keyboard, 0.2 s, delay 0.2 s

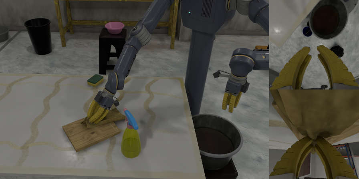R -215 864 953, -53 74 -41, 56 -6 -82, 2. L 431 714 882, 1 100 0, 64 0 77, 21. Camera 902, 0 57 82, 100 0 0

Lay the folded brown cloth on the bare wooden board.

R> f1 z39 L> x1
